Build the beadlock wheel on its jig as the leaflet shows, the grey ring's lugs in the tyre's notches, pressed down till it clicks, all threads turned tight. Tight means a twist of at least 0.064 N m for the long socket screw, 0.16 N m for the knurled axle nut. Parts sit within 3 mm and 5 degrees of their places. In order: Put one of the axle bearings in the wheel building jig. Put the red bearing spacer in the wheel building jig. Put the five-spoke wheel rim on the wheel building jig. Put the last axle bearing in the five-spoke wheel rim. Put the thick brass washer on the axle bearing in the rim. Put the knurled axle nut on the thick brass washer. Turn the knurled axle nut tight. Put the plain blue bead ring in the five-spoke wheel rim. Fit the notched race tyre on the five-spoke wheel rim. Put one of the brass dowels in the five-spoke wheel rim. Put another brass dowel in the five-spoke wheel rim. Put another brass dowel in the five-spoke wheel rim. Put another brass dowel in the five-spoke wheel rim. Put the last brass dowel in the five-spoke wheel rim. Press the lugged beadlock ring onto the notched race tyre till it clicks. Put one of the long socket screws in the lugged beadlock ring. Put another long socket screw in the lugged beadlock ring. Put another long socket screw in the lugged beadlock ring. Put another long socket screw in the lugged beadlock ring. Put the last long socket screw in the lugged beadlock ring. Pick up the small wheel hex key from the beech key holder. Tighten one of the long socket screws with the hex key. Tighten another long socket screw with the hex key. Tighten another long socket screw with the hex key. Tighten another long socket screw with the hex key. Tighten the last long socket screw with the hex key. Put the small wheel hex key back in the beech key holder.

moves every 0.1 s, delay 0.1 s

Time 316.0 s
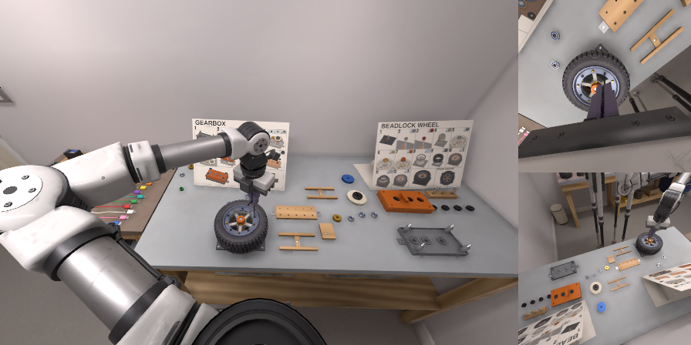C542 R495617346500600499588500453002e424551292 E500542

R500500500500441500500e499502500
R500500500500441500500e500500499
R500500500500441500500e499503500
R500500500500441501500e500501501
R500500500500441500500e501496499
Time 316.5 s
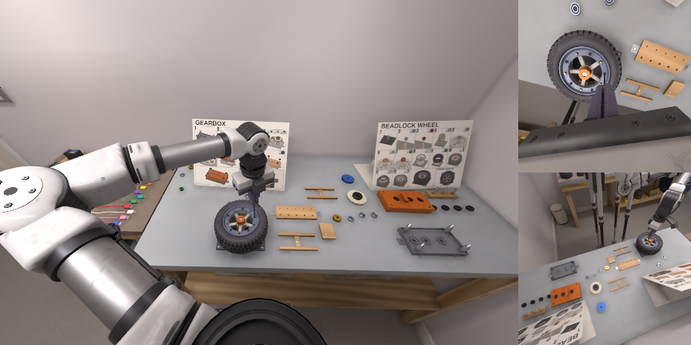C542 R495618346501600499582500557002e423551292 E500542

R500500500500445500500e499502500
R500501500500465500500
R500503500500487500500
R500504500
R500504500
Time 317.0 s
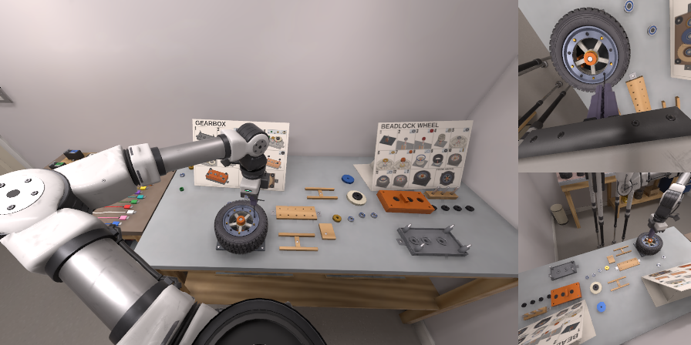C542 R495618346501600500521500598002e423552292 E500542

hold
hold
R500501500
R500499499
hold
R500501499
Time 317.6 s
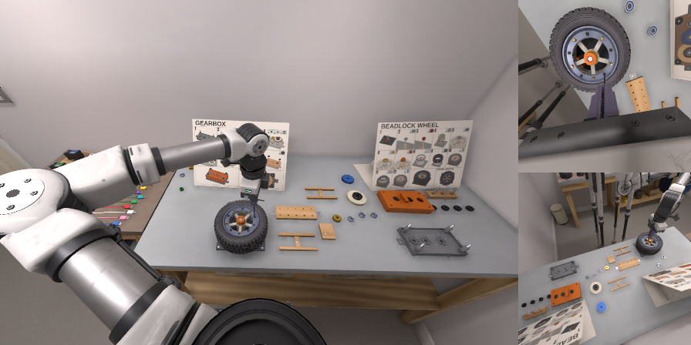C542 R495618346501600500521500598002e423552292 E500542

R500503500
R501504500
hold
hold
R500504501
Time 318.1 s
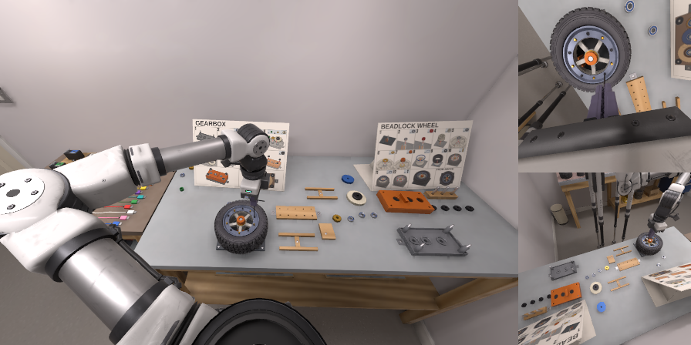C542 R495618346500600500521500598002e423552292 E500542

hold
hold
R500501500
R500499500
hold
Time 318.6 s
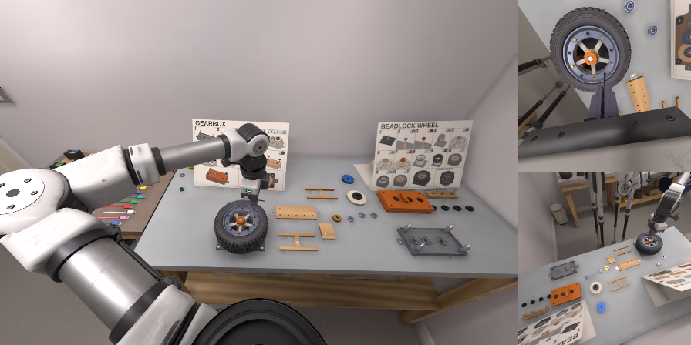C542 R495618346500600499521500598002e423552292 E500542

R500501500e500504502
R500503500
R500504500
R500503500
hold
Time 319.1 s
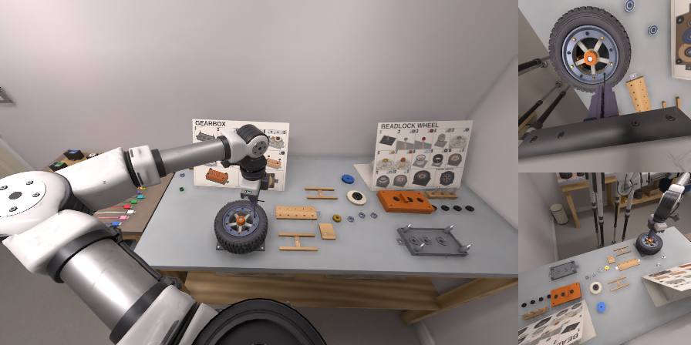C542 R495619346501600500522500598002e423553292 E500542

hold
R500502501500524500500
R500502501500548500500
R500502501500558500500
R500502501500559500500e496521504
R500502501500559500500
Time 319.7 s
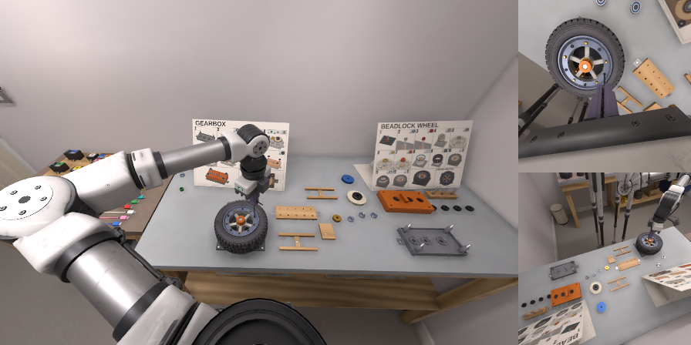C542 R495619346500600499570500572002e422557293 E500542

R500501501500559500500
R500501501500559500500
R500501501500559499500
R500502501500559499500
R500502500500559499500
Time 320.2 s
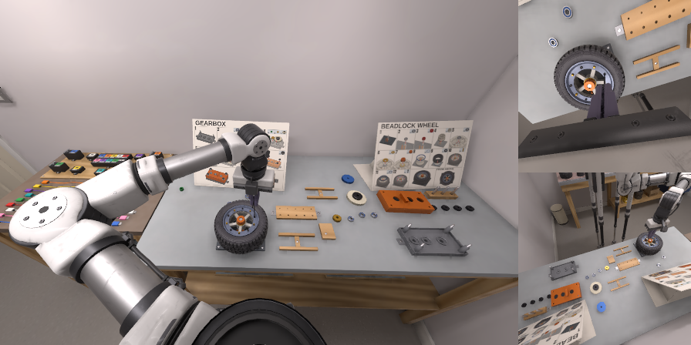C542 R495619346500600499596500472002e421565295 E500542

R500502500501559500500
R500502500500559500500e499515502
R500501501500560500500
R500501501500560499500
R500501500500559499500e499498498
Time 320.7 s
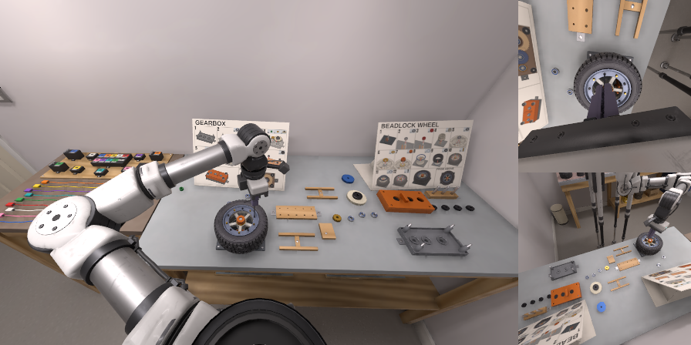C542 R495618346499600499520499402002e421572297 E500542

R500501500500559500500
R500501500500559500500
R500501500500558500500
R500501501500558500500e499500499
R500501501500559500500e499489497
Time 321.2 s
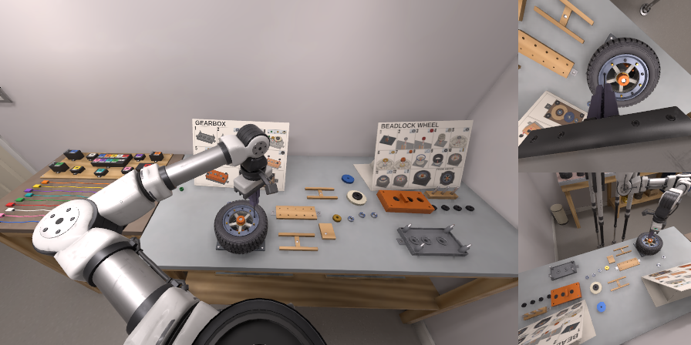C542 R495619346500600500422500437002e421574297 E500542

R499501500500559500500
R499501500500555500500
R500501500500535500500
hold
hold
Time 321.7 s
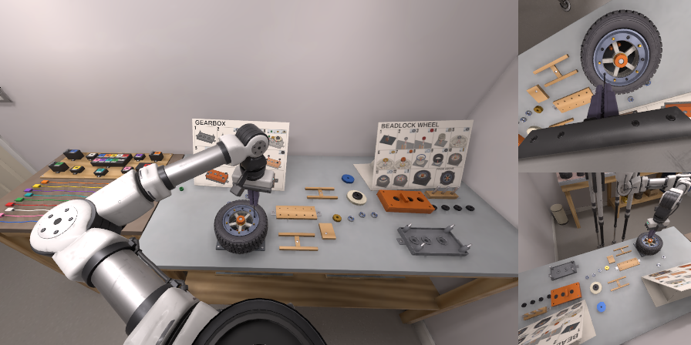C542 R495619346501600500403501526002e421573296 E500542

hold
R500501501500507500500
R500501501500513500500
R500501500500510500500
hold
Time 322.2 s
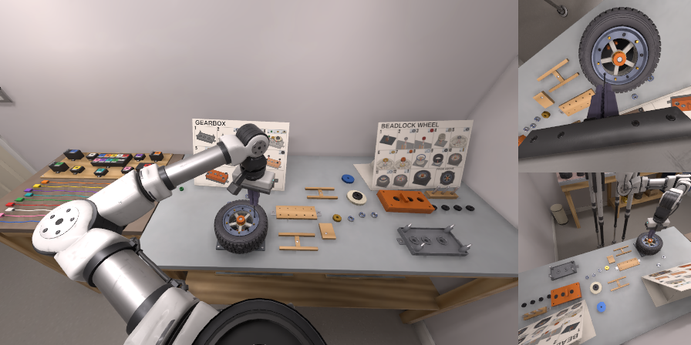C542 R495619346500600499407501537002e421574297 E500542

hold
R500501501500492501500
R500500500500485501500
R500498500500488500500
R500494500500492500500
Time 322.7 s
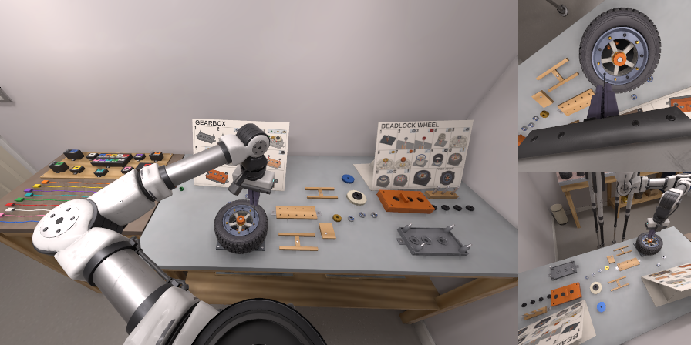C542 R495619346500600499404500529002e421573297 E500542

R499491500500476500500
R499491500500456500500
R497493501500446500500
R495496500500444500500
R492499500500443500500
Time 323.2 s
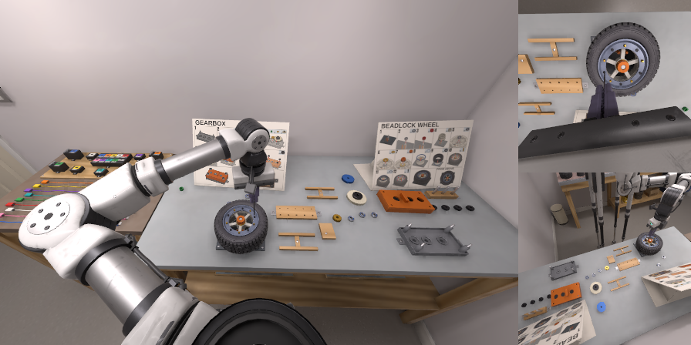C542 R495615346500600499404500472002e421568295 E500542

R490500501500443500500
R488500501500444500500
R486500501500444500500
R485500501500443500500
R484499501500443500500
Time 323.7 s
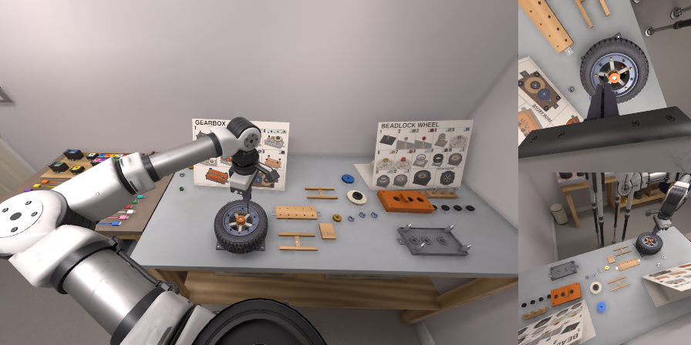C542 R489615347500600499476499403002e419560289 E500542

R483500501500444500500
R483500500500444501500
R483500500500444501500
R484500501500444500500
R485500501500443500500e496501491
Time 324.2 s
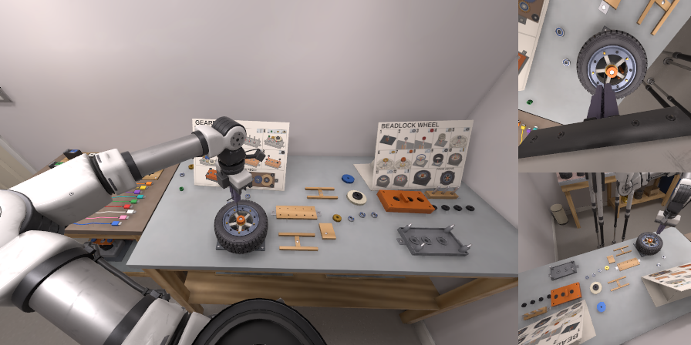C542 R480615347500600499572499431002e418552282 E500542

R487500501500443500500e495504492
R488500501500444500500e499494492
R490500500500444501500e498499494
R493500500500444501500e498501496
R496501500500444500500e498503497
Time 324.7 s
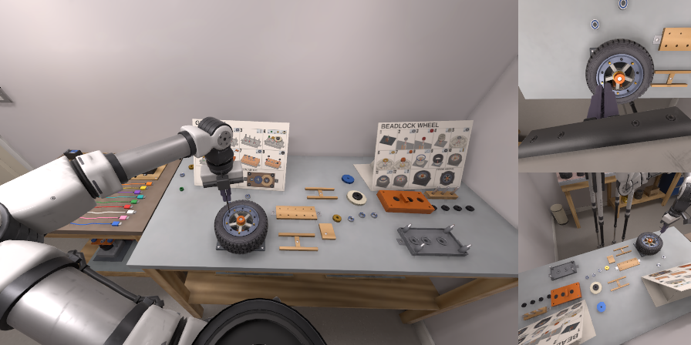C542 R473615348500600499596500528002e417551278 E500542

R498501500500443500500e499503499
R500503500500447500500
R500504500500467501500
R500504500500488501500
R500502500500498500500
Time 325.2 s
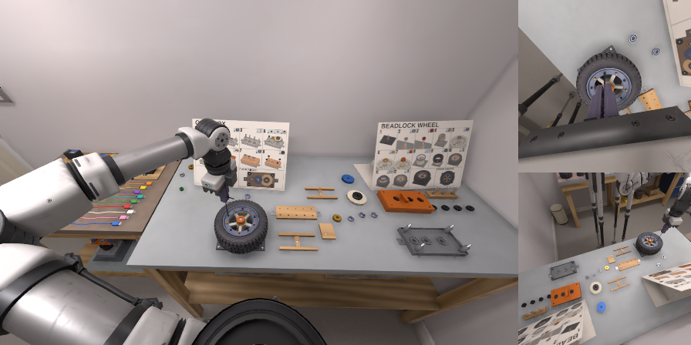C542 R472616348500600499537501593002e417550277 E500542

hold
R500500500
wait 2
R501501500
hold
R501502500
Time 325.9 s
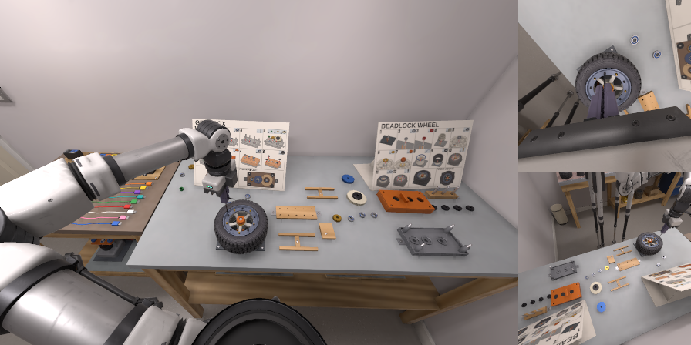C542 R472617348500600499535501594002e417550277 E500542

R500503500
R500504500
R500504500
hold
hold
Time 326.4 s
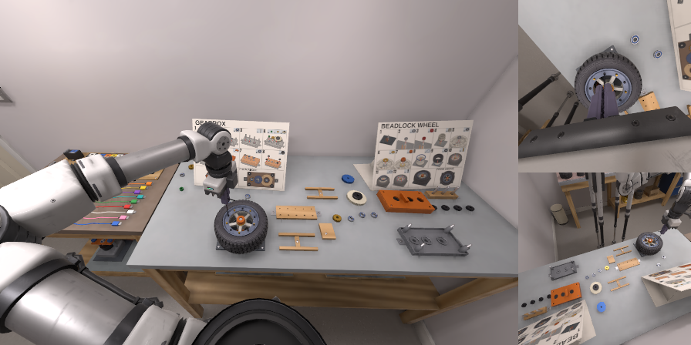C542 R473618348500600499535501594002e417550277 E500542

R500501500500524500500
R500501500500549500500
R500501501500559499500e494521503
R500501501500560499500
R500501501500560499500
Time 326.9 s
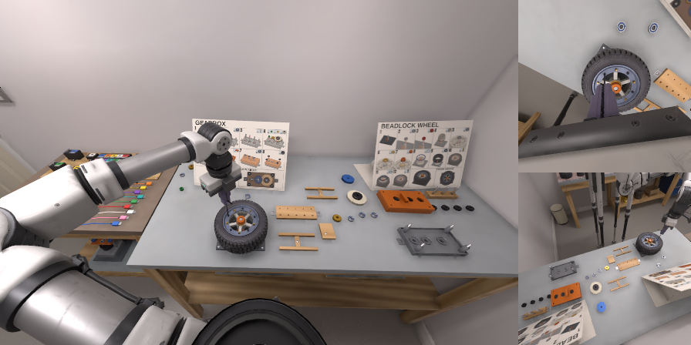C542 R473618348500600499580501560002e416556278 E500542

R500501500500561500500
R500501501500561500500
R500501501500560499500
R500501501500560499500
R500501500501561499500e497518500
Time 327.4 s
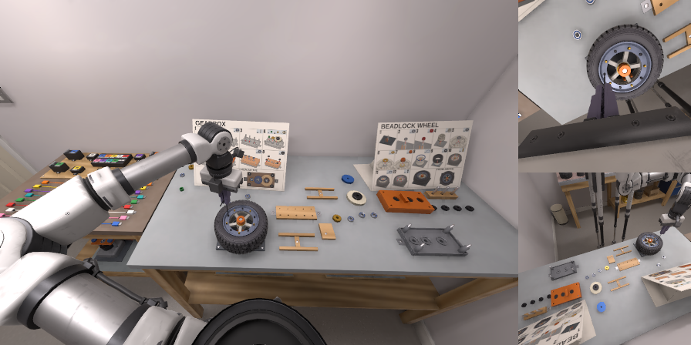C542 R472619348500600498589500455002e414564280 E500542

R500501500501561499500
R500501501500560499500
R501501501500560500500
R501501500500560500500
R500501500500560499500
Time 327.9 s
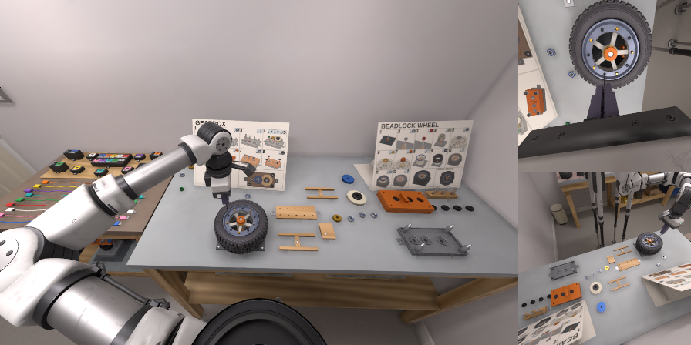C542 R472618348500600499499499400002e414570281 E500542

R500501500500561499500e499498497
R500501500500561500500
R500501500500560500500
R500501501500560500500
R500501500500560500500
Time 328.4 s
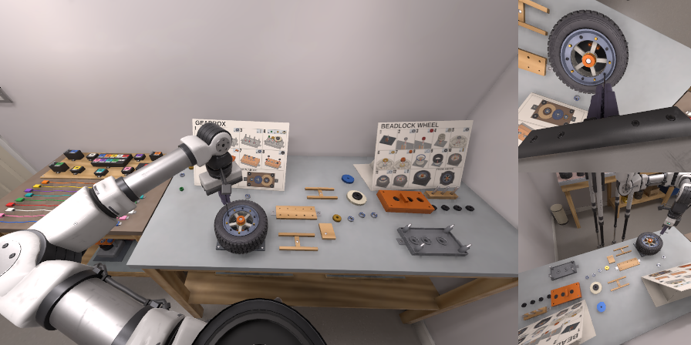C542 R472618348500600500410500457002e413572281 E500542

R500501500500560500500
R500501500500556500500
R500501501500535500500
R500501500500513500500
hold
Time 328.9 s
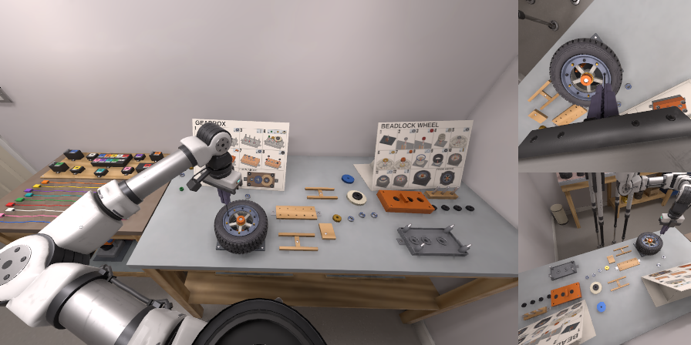C542 R473618348500600500413500549002e413576282 E500542

hold
R500498500500497500500
R500496500500490500500
R500496500500471500500
R500498500500452500500
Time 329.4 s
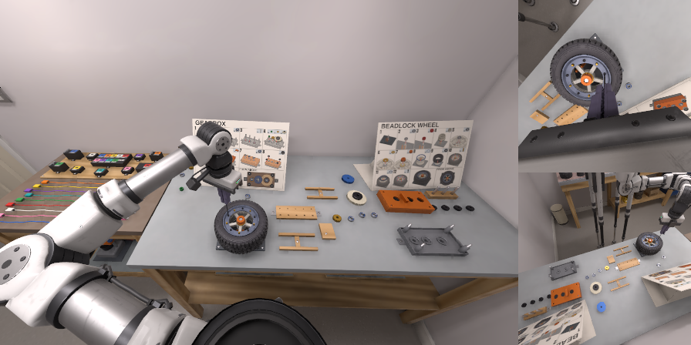C542 R473618348500600500411500546002e414576281 E500542

R500500500500443500500
R500500500500441500500
R499500500500441500500
R500500500501441500500
R500500500501441500500
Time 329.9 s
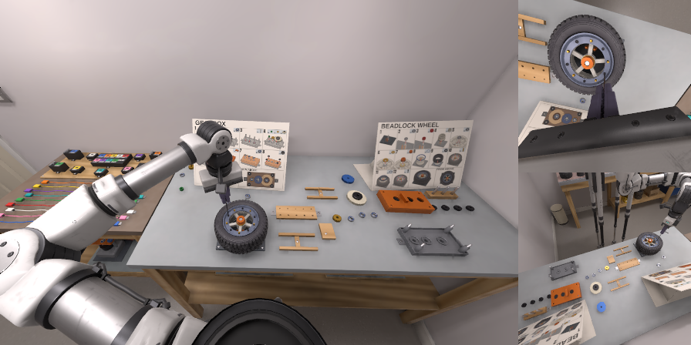C542 R472617348500600499413499450002e414570281 E500542

R500500500500441500500
R500500500500441500500
R500500500500442500500
R500499500500442500500
R500499500500441500500
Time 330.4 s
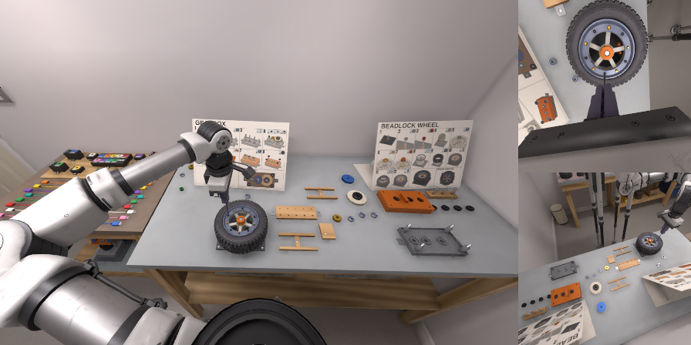C542 R473617348500600499504499400002e414563279 E500542

R500500500500441500500
R500500500501441500500
R500500500501441500500
R500500500500441500500
R500500500500441500500
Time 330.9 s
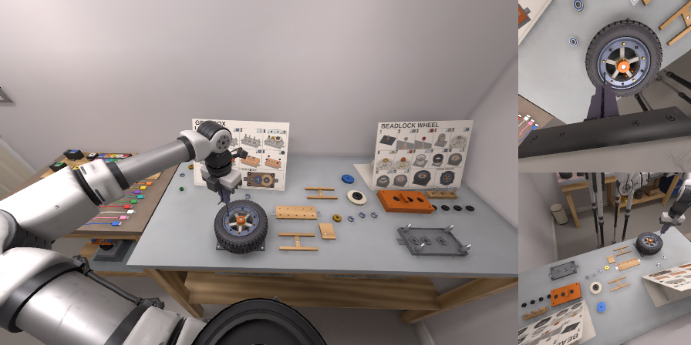C542 R473617348500600499591500458002e416554278 E500542

R500500500500441500500e501496499
R500500500500441500500e499502500
R500500500500441500500e500499500
R500500500500441500500e500501500
R500500500500441500500e501499500
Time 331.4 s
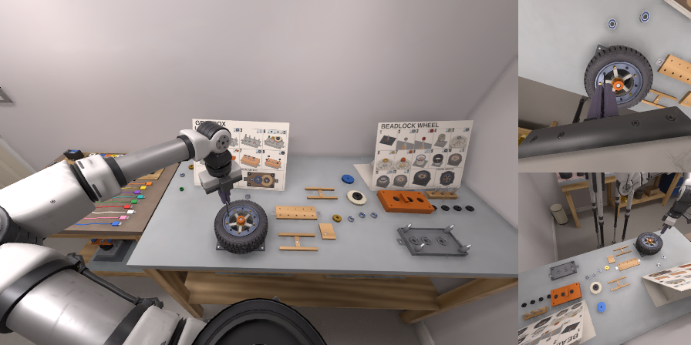C542 R473617348501600499579500561002e417551277 E500542

R500500500500441500500e499504500
R500500500500445500500e499501499
R500501500500465500500
R500502500
R500504500500498500500
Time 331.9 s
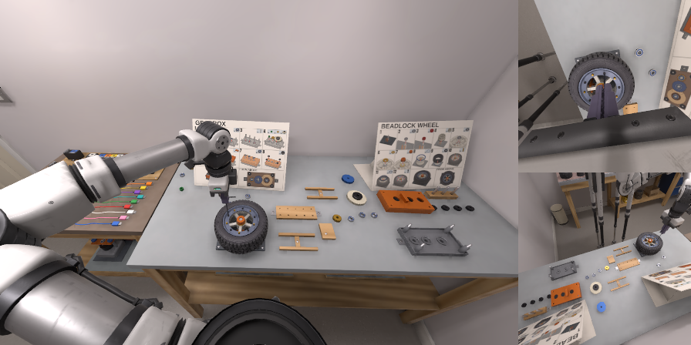C542 R472617348501600500496500600002e417551277 E500542

R500504500
R500503500
hold
hold
R500501500500525500500
R500501501500549500500
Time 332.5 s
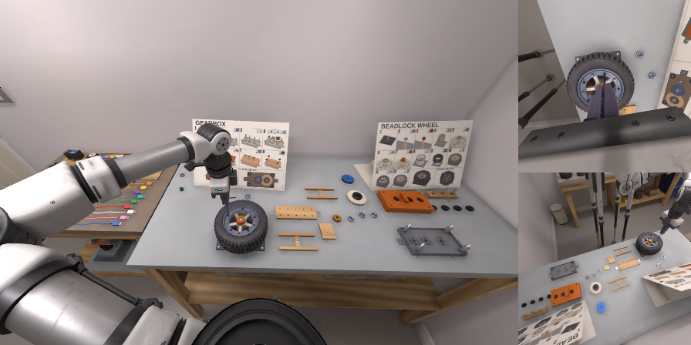C542 R472618348501600500494500600002e417551277 E500542

R500501501500559500500e495520504
R500501501500560500500
R500501501500560500500
R500501500500560499500
R500501501500560499500
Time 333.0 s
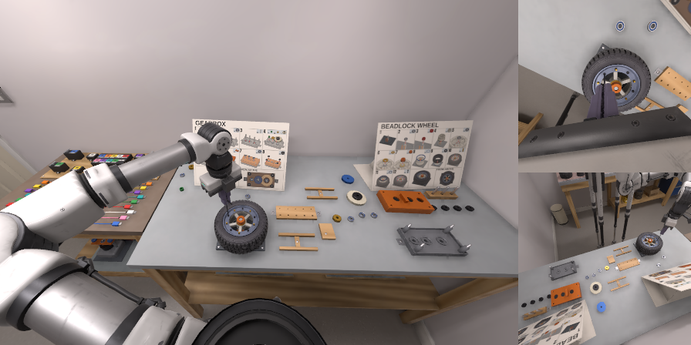C542 R473619348500600499581501558002e415559279 E500542

R500501501501560499500
R500501500501561499500e498518502
R500501500501561500500
R500501501500560500500
R500501501500560500500
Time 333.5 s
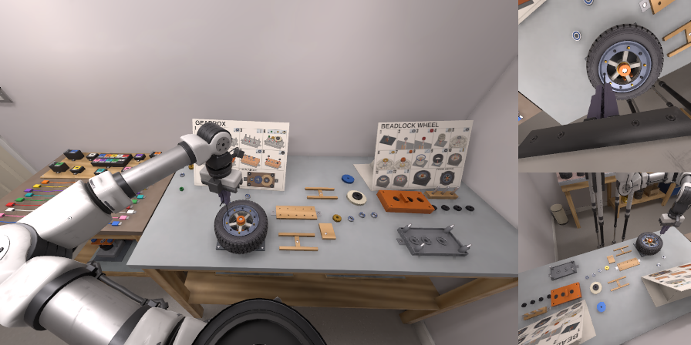C542 R473618348500600499588500453002e414567280 E500542

R500501501500560499500
R500501500500560499500
R500501500500560499500
R500501500500560500500e499499498
R500501500500560500500e499495497
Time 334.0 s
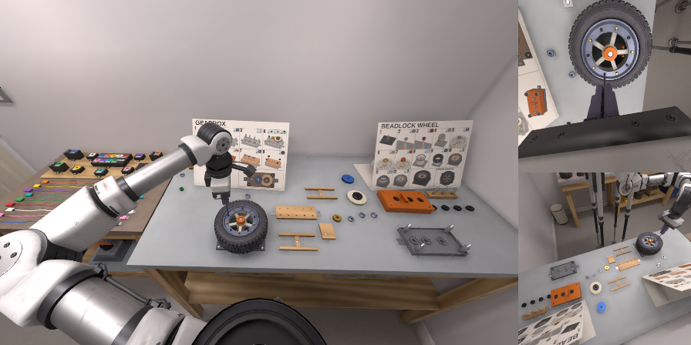C542 R472618348500600499498499400002e413572281 E500542

R500501500500560500500
R500501500500560500500
R500501500500560500500
R500501500500560500500e501495500
R500501501500559500500
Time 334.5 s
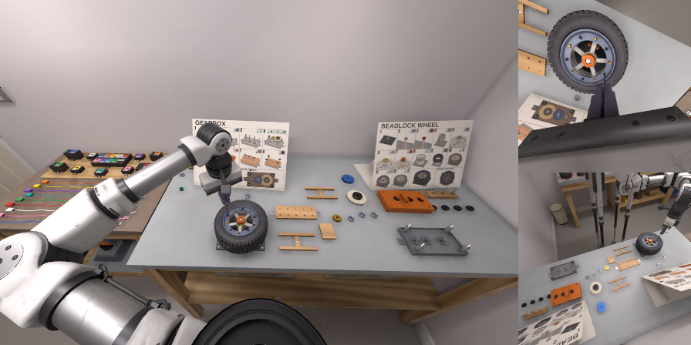C542 R472618348500600500409500458002e413574281 E500542

R500501500500559500500
R500501500500556500500
R500501500500536500500
hold
hold
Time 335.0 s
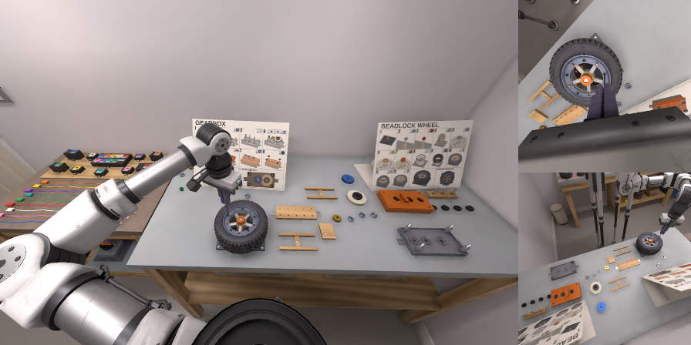C542 R473618348500600500413500550002e413575281 E500542

hold
R500498500500497500500
R500496500500490500500
R500496500500471500500
R500498500500452500500
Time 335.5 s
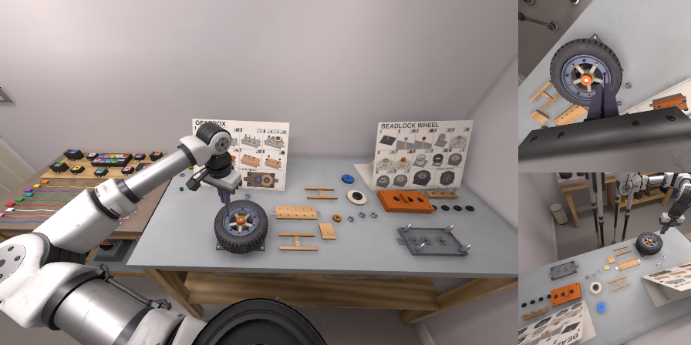C542 R473618348500600500411500546002e413574281 E500542

R500500500500443500500
R500500500500442500500
R500500500500442500500e501484497
R500500500500441500500
R500500500500441500500
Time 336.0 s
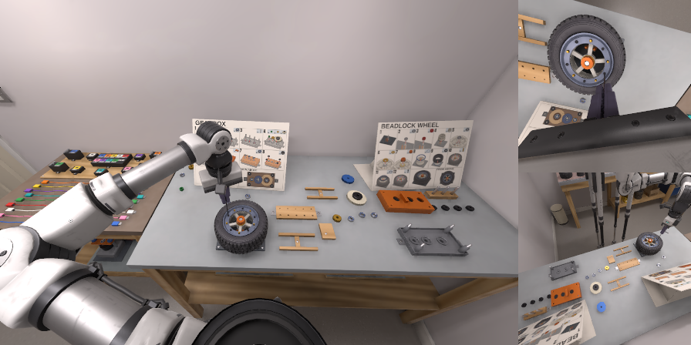C542 R473617348500600500413500451002e414567280 E500542

R500500500500441500500
R500500500500441500500
R500500500500441500500
R500500500501441500500
R500500500501441500500
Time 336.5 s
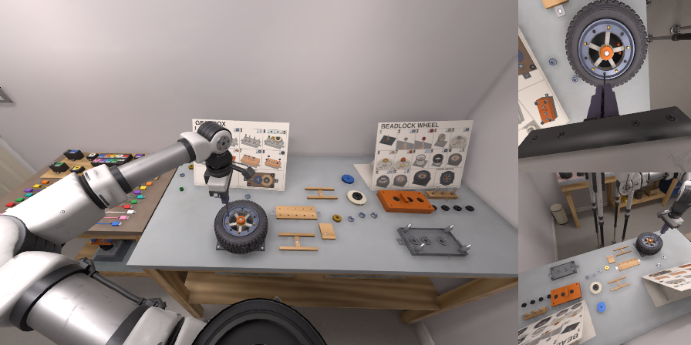C542 R473618348500600499504499400002e415559279 E500542

R500499500500441500500
R500500500500441500500
R500500500500441500500e503490498
R500500500500441500500e500499499
R500500500500441500500
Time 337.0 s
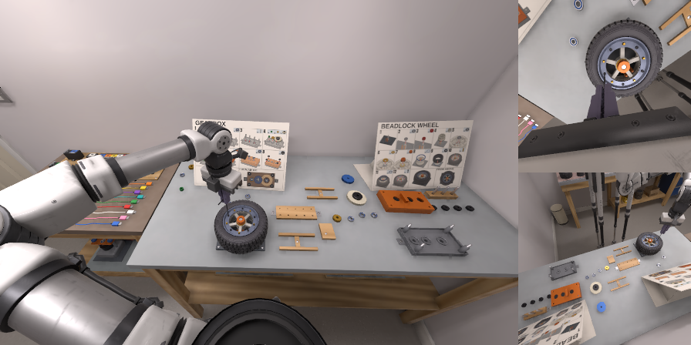C542 R473617348500600499591500458002e417551277 E500542

R500500500500441500500e499502500
R500500500500441500500e499503500
R500500500500441500500e500499499
R499500500500441501500e500500500
R500500500500441501500
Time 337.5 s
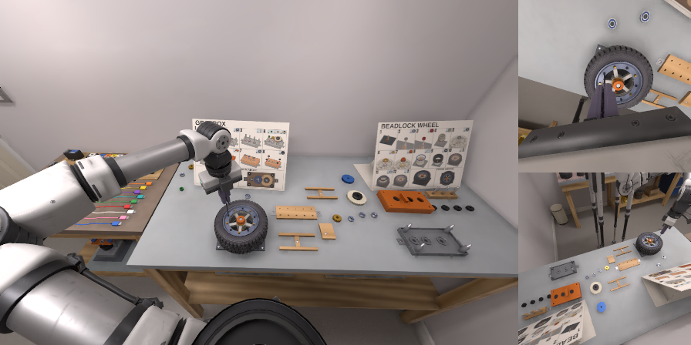C542 R473617348501600499579500561002e417551277 E500542

R500500500500441500500e500501500
R500500500500445500500e498505500
R500501500500465500500
R500502500
R500504500500498500500
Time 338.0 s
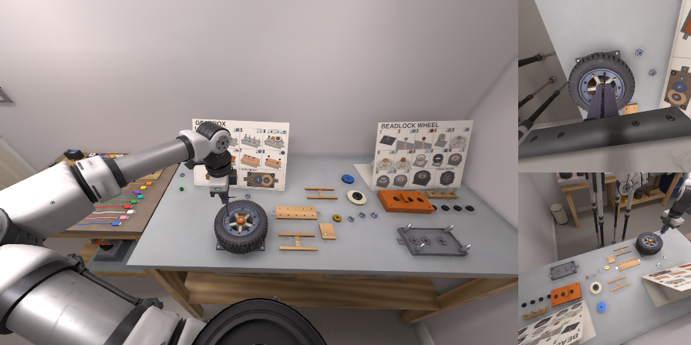C542 R472618348500600499496501600002e417551277 E500542

R500504500
R500503500
hold
hold
R500502500500525500500
R500501500500549500500
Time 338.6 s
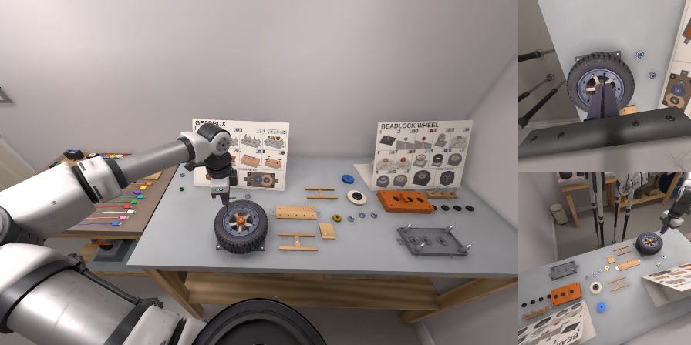C542 R472619348500600499494501600002e417552277 E500542

R500501500500559500500
R500501501500560500500
R500501501500561500500e496521504
R500501501500561499500
R500501501500561499500
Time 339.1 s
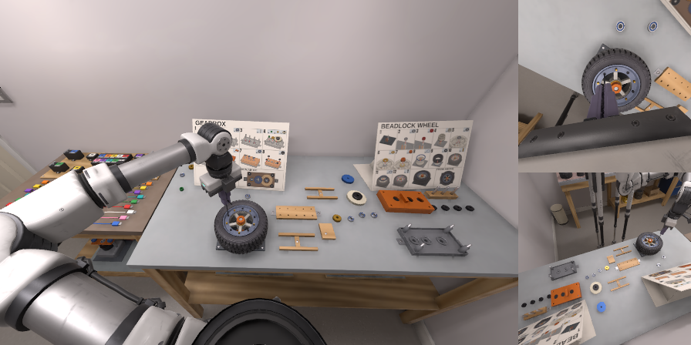C542 R473619348500600499581501558002e415560279 E500542

R500501500500560499500
R500501500501560500500
R500501500500561500500
R500501501500561500500
R500501501500560499500
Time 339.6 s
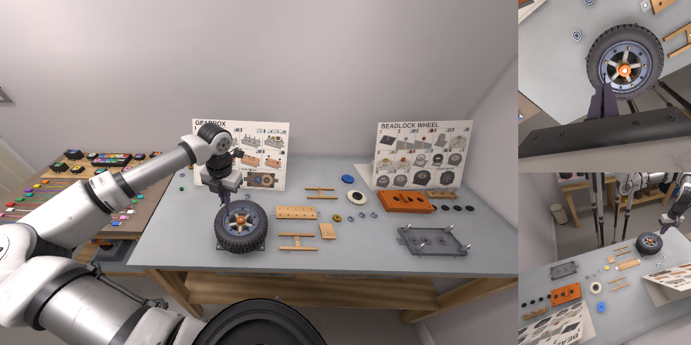C542 R473619348500600499588500453002e414567280 E500542

R500501500500560499500
R500501500500560499500
R500501500500560500500
R500501500500560500500e499499498
R500501500500560500500e500497499
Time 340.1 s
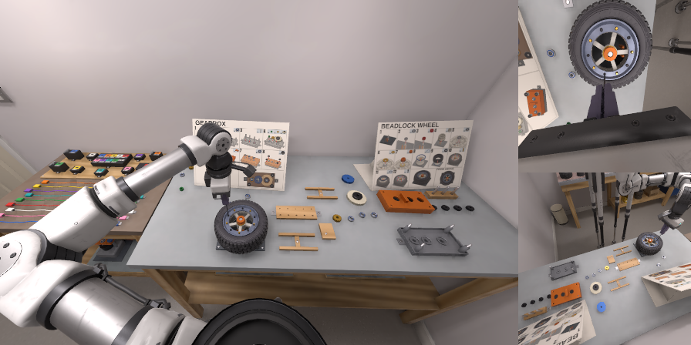C542 R472619348500600499498499400002e413572281 E500542

R500501500500560500500
R500501500500560500500
R500501500500560500500
R500501500500560500500e500493498
R500501500500559500500
